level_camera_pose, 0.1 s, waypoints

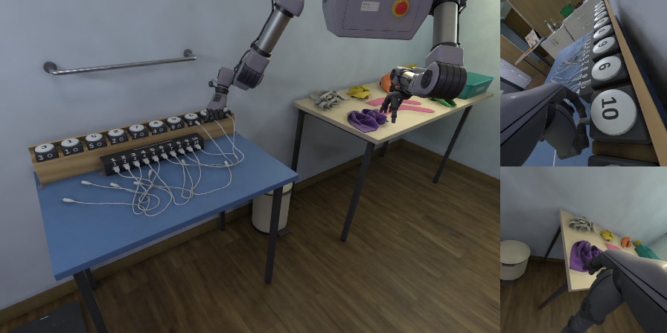R 638 490 1239, 0 100 0, 1 0 100, 96, tips 15 -12 123, 26 105 124, 5 106 125, -16 106 122, -40 102 103. L -149 595 1338, 5 100 5, 42 -7 90, 0, tips 13 -39 107, 22 -57 109, 5 -45 63, -12 -43 55, -28 -40 51. Base. Camera 695, 2 54 84, 100 -4 0
R660622560500600500501500600096t500500500i500500500m500500500r500500500l500500500 L463649584505600505542493590000t500500500i500500500m500500500r500500500l500500500 B500500500

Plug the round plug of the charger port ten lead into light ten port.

R659622560500600500501500600096 L461648587505600506542493590000t506484491i499517489r500501500
